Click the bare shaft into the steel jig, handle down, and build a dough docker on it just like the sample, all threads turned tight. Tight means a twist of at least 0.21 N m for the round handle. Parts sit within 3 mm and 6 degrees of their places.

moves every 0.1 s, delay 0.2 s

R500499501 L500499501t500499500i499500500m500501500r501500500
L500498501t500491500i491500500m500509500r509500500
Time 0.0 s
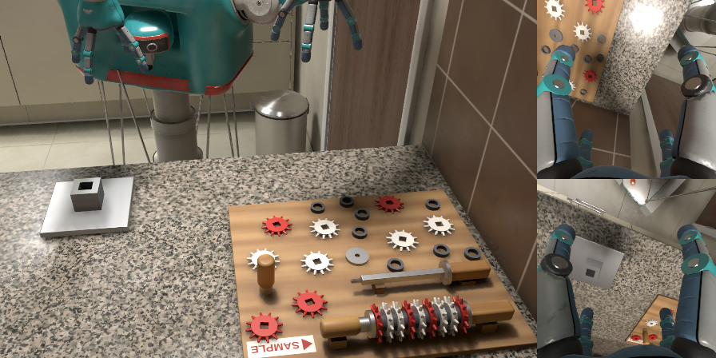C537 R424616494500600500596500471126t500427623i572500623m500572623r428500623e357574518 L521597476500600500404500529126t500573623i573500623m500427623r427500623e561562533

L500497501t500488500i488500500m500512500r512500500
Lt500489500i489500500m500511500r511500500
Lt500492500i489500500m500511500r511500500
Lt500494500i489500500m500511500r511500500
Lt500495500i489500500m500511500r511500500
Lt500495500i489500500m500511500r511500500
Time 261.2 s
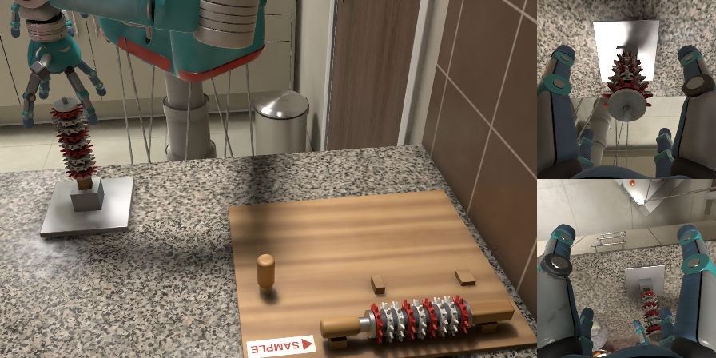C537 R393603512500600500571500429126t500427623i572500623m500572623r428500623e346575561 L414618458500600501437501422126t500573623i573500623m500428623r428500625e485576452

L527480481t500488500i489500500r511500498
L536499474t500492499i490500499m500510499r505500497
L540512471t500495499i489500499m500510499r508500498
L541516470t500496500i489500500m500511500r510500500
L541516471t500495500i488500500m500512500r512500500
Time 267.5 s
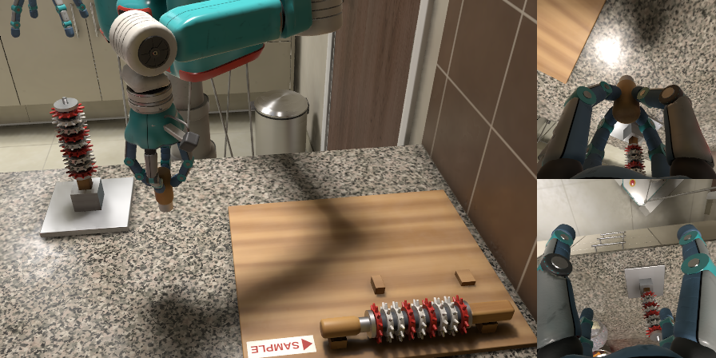C537 R393603512500600500571500429126t500427623i572500623m500572623r428500623e346575561 L459625414499600500499500400021t500517622i517500623m500482622r483500622e518575459

L465477525501481501500
L466478526500481500500
L467477528500481500500
L469477530500482501500
L471477530500482501500
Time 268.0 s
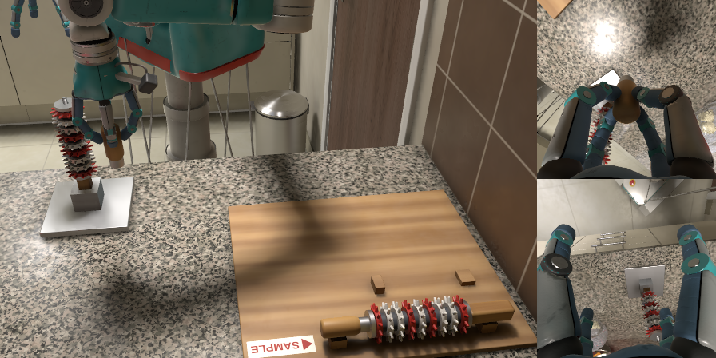C537 R393603512500600500571500429126t500427623i572500623m500572623r428500623e346575561 L440614427499600501533501406021t500517622i517500623m500482622r483500622e507574455

L472477531501481501500e478488499
L473477533501481500500
L475478534500482500500
L477479533500482500500
L480483531501483501500
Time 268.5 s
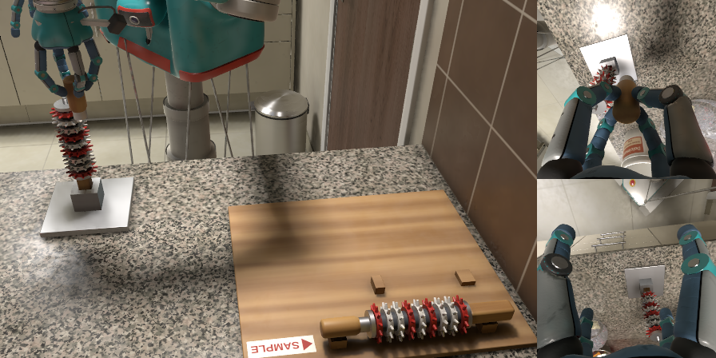C537 R392603512500600500571500429126t500427623i572500623m500572623r428500623e346576561 L424602444498600501564502423021t500517622i517500623m500482622r483500622e495568454

L483489527500485501500e485485504
L489502518500490500500e492490503
L495511509500495500500e497500500
L499510503e500504499
L501503501
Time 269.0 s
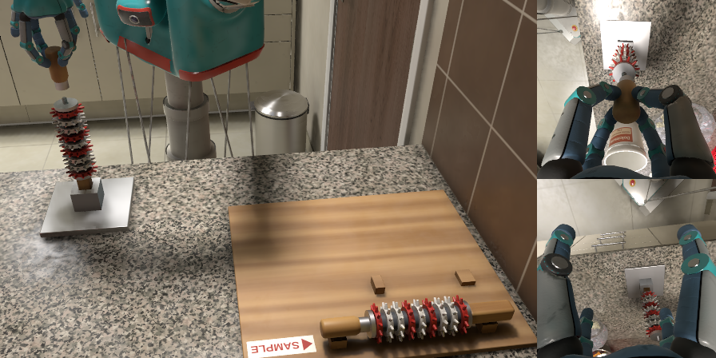C537 R392603513500600500571500429126t500427623i572500623m500572623r428500623e346575561 L414599458498600500581502442021t500517622i517500623m500482622r483500622e485563455

hold
hold
L500501501
L499504501
L500505502500500499500
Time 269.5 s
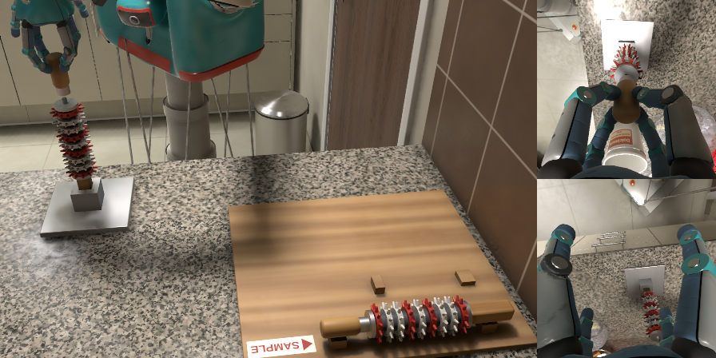C537 R393603513500600500571500429126t500427623i572500623m500572623r428500623e346575561 L414600458498600500581502442021t500517622i517500623m500482622r483500622e486563455

L501504501
L501504501
L501504501
L501502501
L501500501
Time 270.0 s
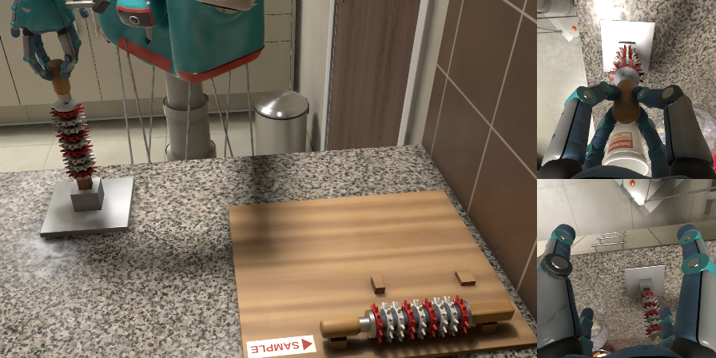C537 R393603512500600500571500429126t500427623i572500623m500572623r428500623e346575561 L414603458499600500581501442021t500517622i517500623m500482622r483500622e485564455

hold
hold
L501500501500522500500
L501500501500544500500
L501500501500552500500
L501500501499552500500
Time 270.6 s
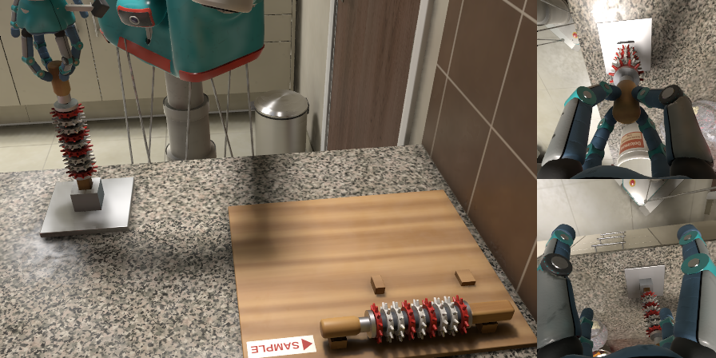C537 R393603513500600500571500429126t500427623i572500623m500572623r428500623e346575561 L414604458498600500567501425021t500517622i517500622m500482622r483500622e485565454

L501500501499553500500
L501500502499553500500
L501500502499553500500
L501500501499553500500
L501500501499553500500e499503499
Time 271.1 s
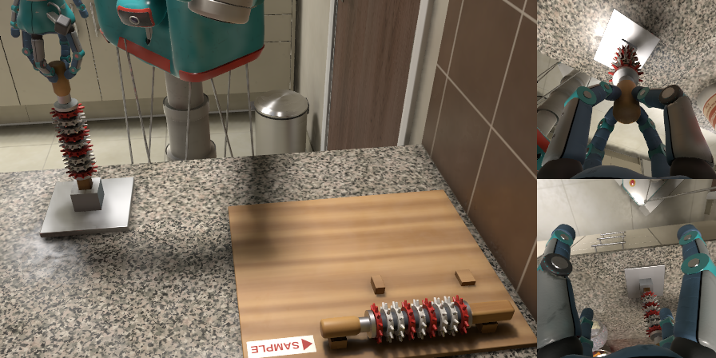C537 R392603512500600500571500429126t500427623i572500623m500572623r428500623e346575561 L414604458498600500476500403021t500517622i517500622m500483622r483500622e484568453

L501500502499553500500
L501500502499552500500
L501500501499553500500
L501500501499553500500e501497501
L501500502499552500500
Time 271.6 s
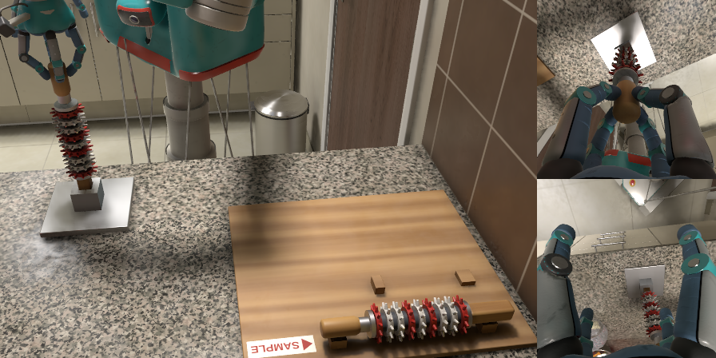C537 R392603512500600500571500429126t500427623i572500623m500572623r428500623e346575561 L414604458498600500406499467021t500517622i517500623m500483622r483500622e484571453

L501500501500553500500
L501500501500553500500
L501500502499552501500e501500500
L501500501499553501500i471501481m500528482r529501481e503494501
L501500501499553500500
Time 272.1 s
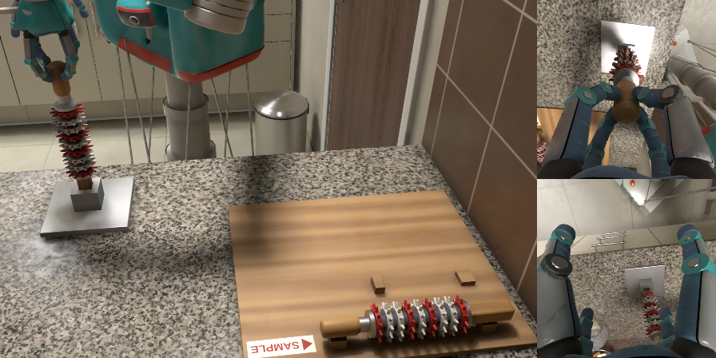C537 R392603512500600500571500429126t500427623i572500623m500572623r428500623e346576561 L414604458498600501420498560021t500517622i517500623m500483622r483500622e483572453

L501500501499552500500i471501480r529501481
L501500501500552500500i470501480r529501481
L501500501500552500500i471501480r529501481e501500500
L501500501499552500500i471501480r529501481e503495501
L501500501499552500500i471501480r529501481
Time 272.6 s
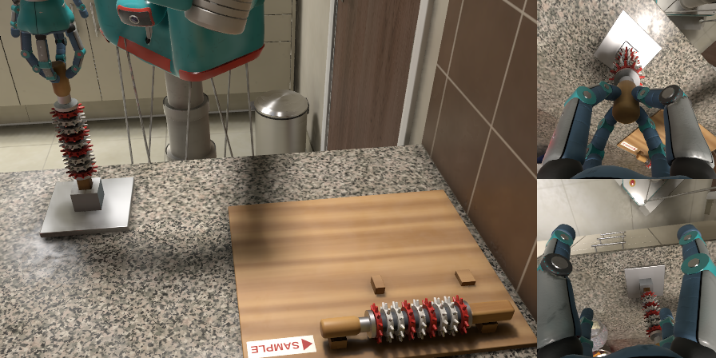C537 R393603512500600500571500429126t500427623i572500623m500572623r428500623e346575561 L414604458499600501507499600021t500517622i517500623m500483622r483500622e483572452

L501500501500552500500i471501480r529501481
L501500501500553500500i471501480r529501481
L501500501499552501500i471501481r529501481
L501500501499549501500i471501480r529501481e500502500
L501500501500531500500i471501480r529501481
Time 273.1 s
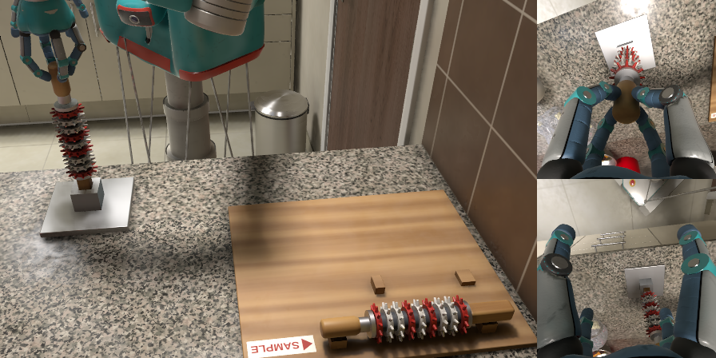C537 R393603512500600500571500429126t500427623i572500623m500572623r428500623e346575561 L414604458498600500587501550021t500517622i517500623m500482622r483500622e483572452

Li471501481r529501481
Li471501481r529501481
L501500501500500500500i471501481r529501481
Li471501480r529501481
Lt500485492i477501487m500522488r523501487
Lt500495498i491500497m500508497r509500497
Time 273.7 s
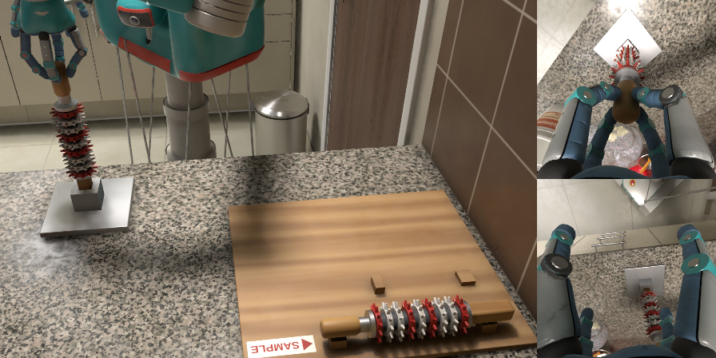C537 R393603513500600500571500429126t500427623i572500623m500572623r428500623e346576561 L414604458498600500599502514021t500517622i517500622m500482622r483500622e483573452

Lt500501500i501500500m500499500r499500500
Lt500502500i502500500m500498500r498500500
Lt500503500i503500500m500497500r497500500
Lt500504500i504500500m500497500r497500500
Lt500508500i508500500m500492500r492500500
Lm500494500r493500500
Lr495500500
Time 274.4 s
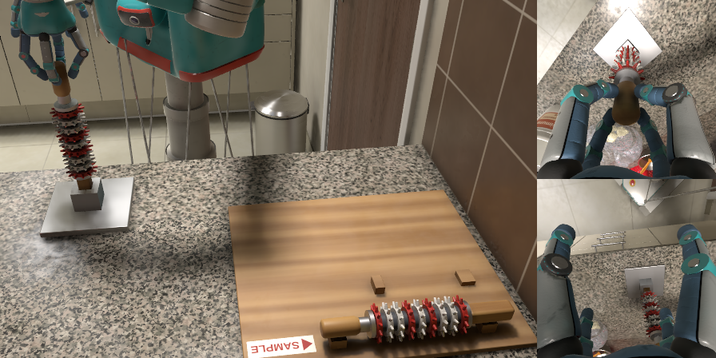C537 R393603512500600500571500429126t500427623i572500623m500572623r428500623e346576561 L414604458498600501599502515030t500522623i521500623m500478623r478500623e483573452

hold
hold
L500498501500500499500
L500497501499496498500
L500497501499477499500
L501498501500456500500e503489502
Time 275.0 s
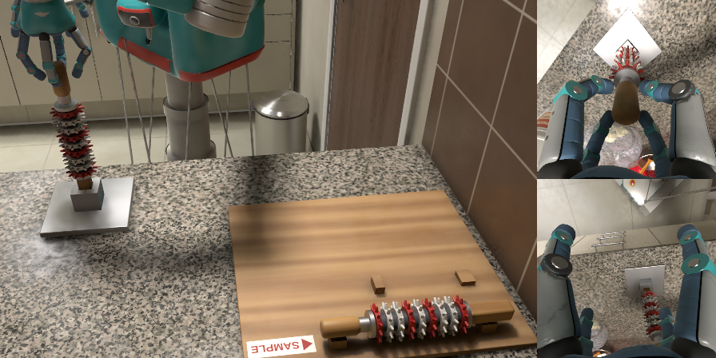C537 R393603512500600500571500429126t500427623i572500623m500572623r428500623e346576561 L414604458499600501599501515041t500527623i527500623m500473623r473500623e483573452

L502499501500447500500e505485503
L501498501500445500500
L500499501500445501500
L501499500500445501500
L501499500500445500500
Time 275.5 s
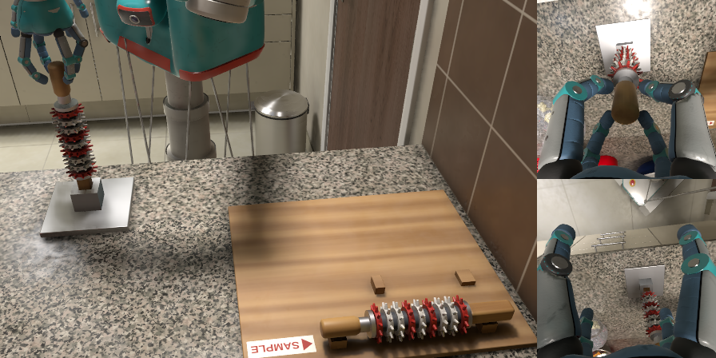C537 R393603513500600500571500429126t500427623i572500623m500572623r428500623e346575561 L414604458500600500562500578041t500527623i528500623m500473623r473500623e483568453

L501498501500445500500e501491503
L501498501499445500500
L501498501499444500500
L501499501500444500500
L501499501500445501500
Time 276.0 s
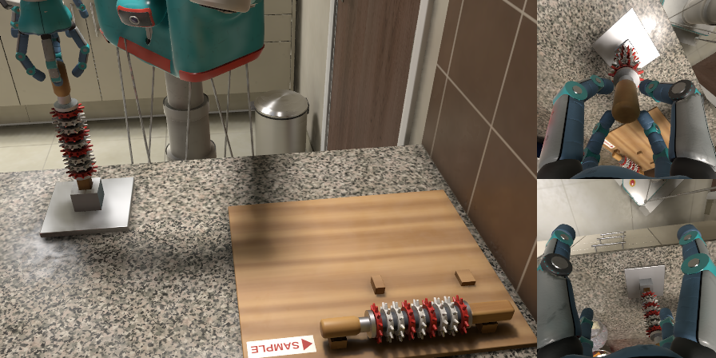C537 R392603513500600500571500429126t500427623i572500623m500572623r428500623e346576561 L414604458500600500464500593041t500527623i528500623m500473623r473500623e484565454

L501499501500445501500
L500498501500445500500e501491503
L500498500500445500500
L501498500499445500500
L501499501499445500500
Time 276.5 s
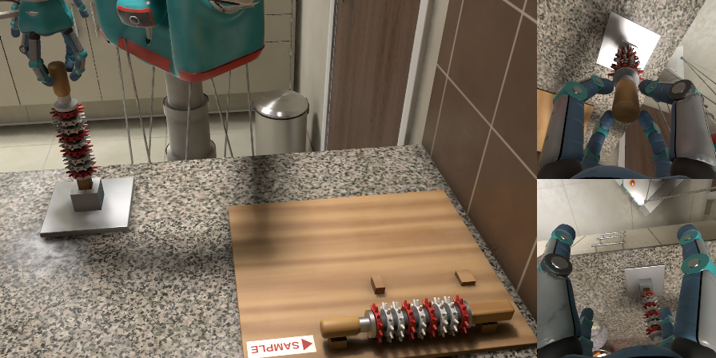C537 R393603512500600500571500429126t500427623i572500623m500572623r428500623e346575561 L414604458500600500400500505041t500527623i528500623m500473623r473500623e485561456

L501499501500445501500
L501498501500445501500
L501498501500445500500e501492503
L501499501500444500500
L500498500499444500500
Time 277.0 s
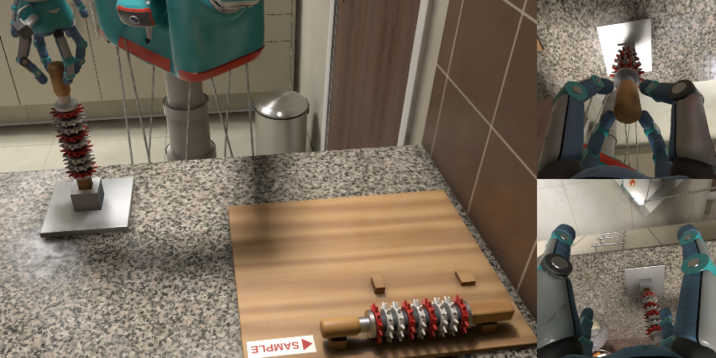C537 R393603512500600500571500429126t500427623i572500623m500572623r428500623e346575561 L414604458500600500445500416041t500527623i528500623m500473623r473500623e486558457

L500499501500445500500
L501499501500445500500t500497500i496500500m500503500r504500500
L501499501500445500500t500489500i488500500m500511500r512500500e501491504
L501498501499449500500i488500500
L501498501499468500500t500489501i488500500m500511500r511500500
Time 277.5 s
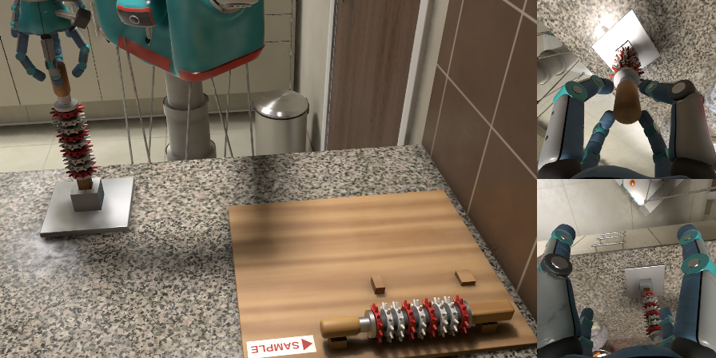C537 R393603512500600500571500429126t500427623i572500623m500572623r428500623e346575561 L414604458500600500535500406040t500527622i527500623m500473623r473500623e486555458

L501499501500492500500t500499499i496500498m500504498r505500498
L501499500501521500500t500492495i486500492m500514492r516500491
L501500500501544500500t500485489i477500484m500524484r526500483
L501499501500553500500t500487492i480500488m500520488r522500487
L501498501500555500500m500519489r521500488
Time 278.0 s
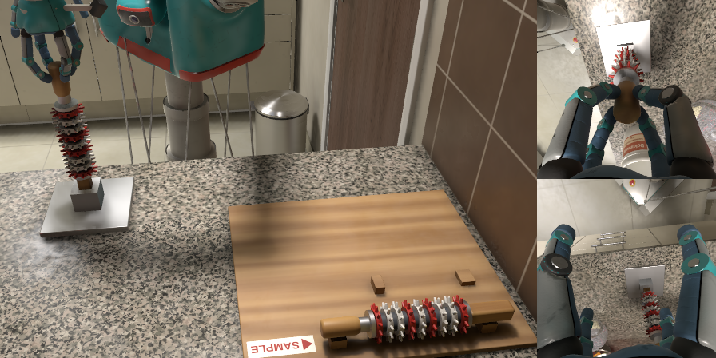C537 R393603513500600500571500429126t500427623i572500623m500572623r428500623e346575561 L414604458500600500565500424024t500518623i518500623m500481623r481500624e486553459

L501498501500555500500t500489494i481500489m500519490
L501498501500555500500e500504499
L501498501500555500500
L501498502500555500500
L501498502500556500500t500487493i480500488m500520489r522500487
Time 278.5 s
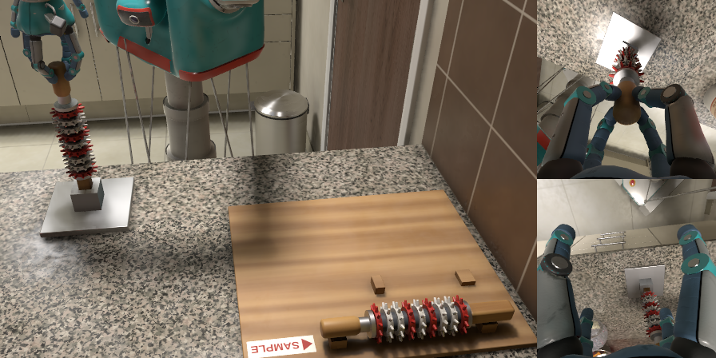C537 R392603512500600500571500429126t500427623i572500623m500572623r428500623e346575561 L414604458500600500469500405022t500517622i517500622m500482622r482500623e486557457

L501498502500556500500
L501498502500555500500t500485492i477500486m500523487r525500485
L501498502500555500500t500483490i474500483m500525484r527500482e499502499
L501498502500556500500t500482490i473500482m500527483r528500481
L501498502500556500500
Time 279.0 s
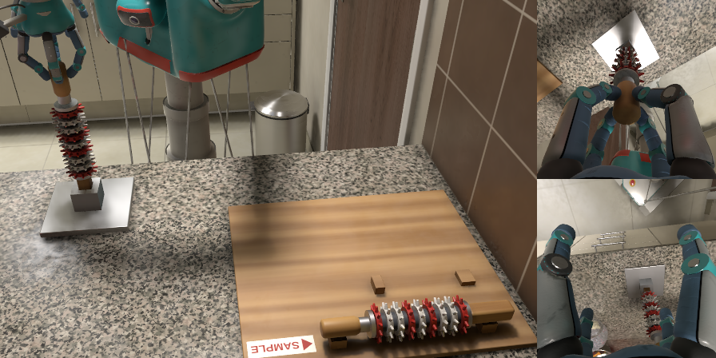C537 R392603512500600500571500429126t500427623i572500623m500572623r428500623e346575561 L414604458500600500401500489022t500517621i517500622m500482622r482500622e485561456

L502498501500555499500
L502498501500555499500
L502498502500555500500
L502498501500555500500
L502498501500555500500e499503499
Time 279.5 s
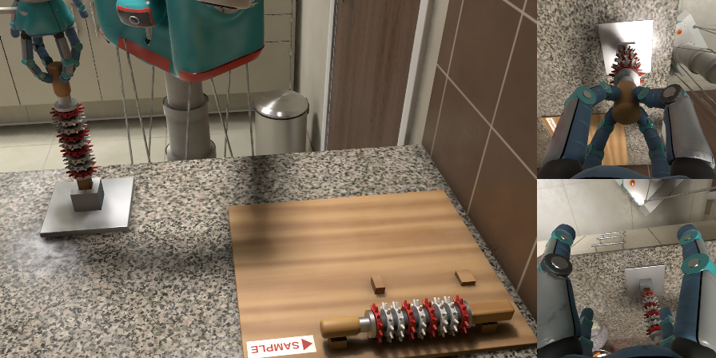C537 R392603512500600500571500429126t500427623i572500623m500572623r428500623e346575561 L414605458500600500433500574021t500517621i517500622m500482622r482500622e484564455

L501498501500556499500
L502498501500556499500
L502498501500556500500
L501498501500555500500t500488494i480501489m499519489r521501488
L501498501500555500500t500487493i478501487m499521488r523501487
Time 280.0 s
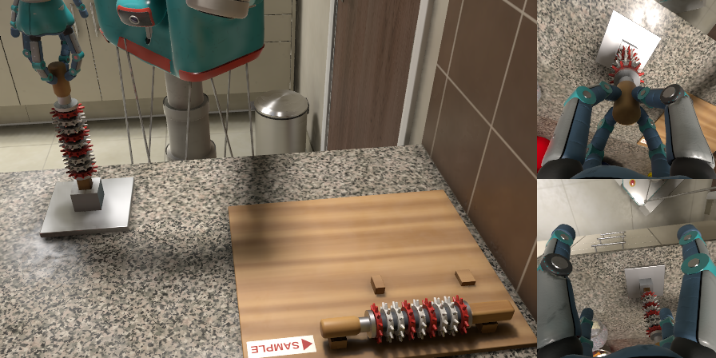C537 R392603512500600500571500429126t500427623i572500623m500572623r428500623e346575561 L414605458500600500540500592021t500517621i517500622m500482622r482500622e484568453

L501498501500556500500t500489494i481501489m499519490r520501489e500504499
L501498501500552499500r520501489
L501498501500532500500i481501490m499519490r520501489
L501498501500512500500
hold
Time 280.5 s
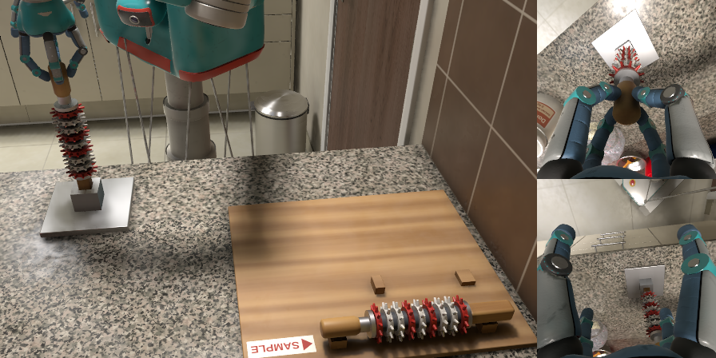C537 R392603512500600500571500429126t500427623i572500623m500572623r428500623e346575561 L414605458500600500598500519022t500517622i517500622m500482622r482500622e483571453

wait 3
L501497501
hold
Li481501489m499519490r520501488
Li481501489m499519490r520501488
Li481501489m499519490r521501488
Li481501490m499519490r521501489
Lt500494497i490501495m500510495r511501495
Lt500499500i499500500m500501500r501500500
Lt500501500i501500500m500499500r499500500
Lt500503500i503500500m500498500r498500500
Lt500504499i503500499m500497499r497500499
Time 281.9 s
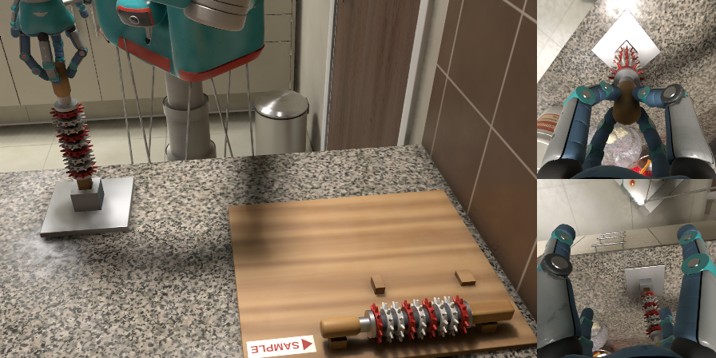C537 R392603512500600500571500429126t500427623i572500623m500572623r428500623e346575561 L414604458500600500599500514023t500518622i518500623m500481622r481500623e483571453

Lt500507501i508500500m500494500r493500500
Lm500494500
Lm500495501
Lt500502500
hold
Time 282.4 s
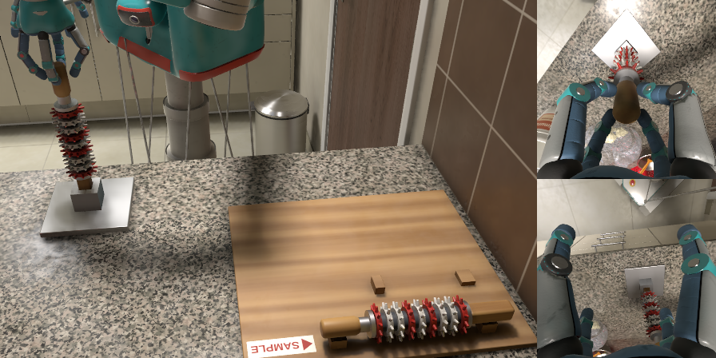C537 R393603513500600500571500429126t500427623i572500623m500572623r428500623e346575561 L414604458500600500599500514037t500526623i525500623m500475622r474500623e483570453

L501499501500487500500t500501500i501500500m500499500
L501499501500465500500
L501498501500451500500
L501498501499446501500e503492502
L500499501499444501500
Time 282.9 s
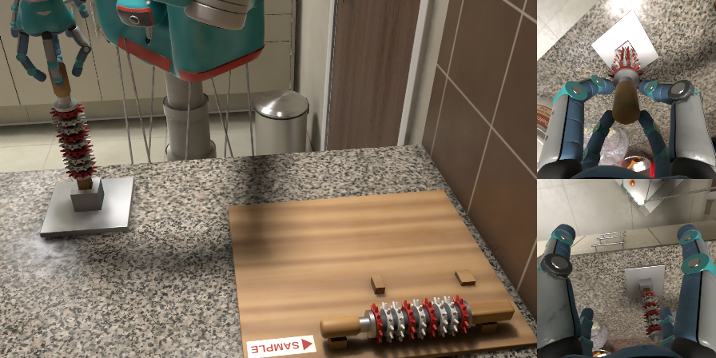C537 R393603512500600500571500429126t500427623i572500623m500572623r428500623e346575561 L414604458500600500593500538041t500527623i527500623m500473623r473500623e483570453

L501499501500445500500
L501499500501445500500
L501498500500445501500
L501498501499444500500e502493502
L501498501500444500500
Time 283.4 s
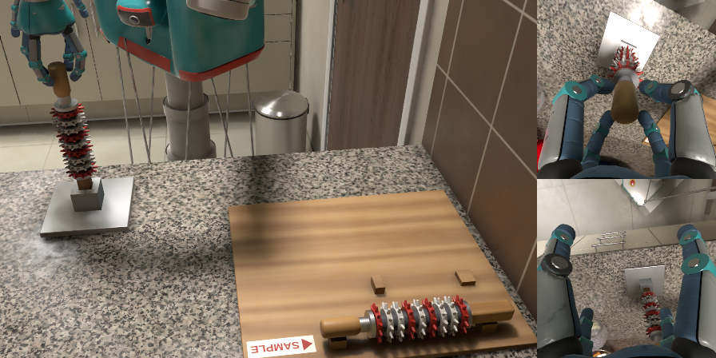C537 R393603513500600500571500429126t500427623i572500623m500572623r428500623e346575561 L414604458500600500515500599041t500527623i528500623m500473623r473500623e484567454

L500498501500445501500
L501499501500445501500e502491503
L501499501500445500500
L501498501500445500500
L501499501500445500500
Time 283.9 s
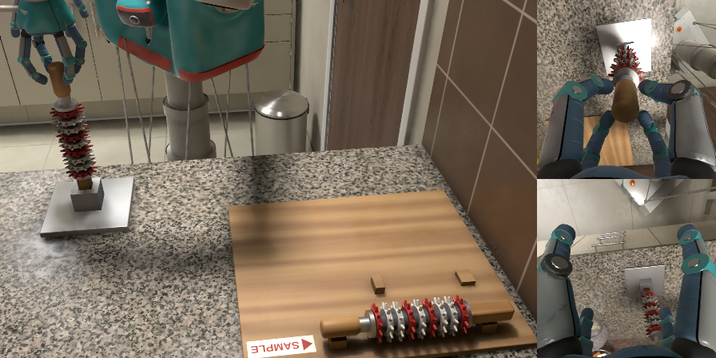C537 R393603512500600500571500429126t500427623i572500623m500572623r428500623e346575561 L414604458500600500422500562041t500527623i528500623m500473623r473500623e485563455

L501499500499445500500
L501498500499445500500
L500498501500444501500
L501499501500444501500e501492503
L501499501500445500500
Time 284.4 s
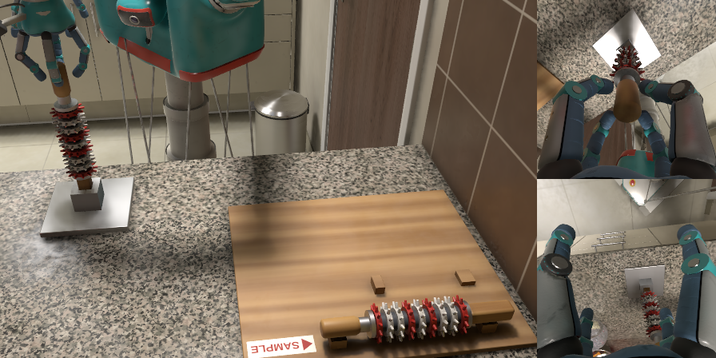C537 R393603512500600500571500429126t500427623i572500623m500572623r428500623e346575561 L414604458500600500406500465041t500527623i528500623m500473623r473500623e485560456

L501498501500445500500
L500498501500445500500
L500499501499445500500
L501499501499445500500e500491504
L501498501500445500500t500492500i492500500m500508500r508500500
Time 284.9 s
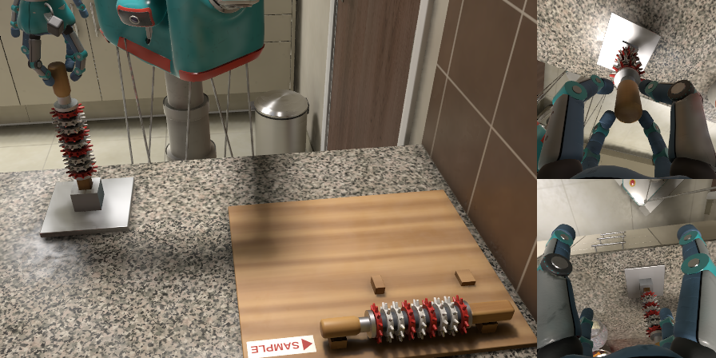C537 R393603513500600500571500429126t500427623i572500623m500572623r428500623e346575561 L414604458500600500484500401041t500527623i528500623m500473623r473500623e486557457

L501498501500444501500t500489500i489500500m500511500r512500500
L501499500500457500500t500489500i488500500m500512500r512500500
L501499500500479500500t500497500i496500499m500503499r504500499
L501499501500507500500t500494496i490500494m500511494r512500493
L501499501500534500500t500488492i483500489m500519488r520500487
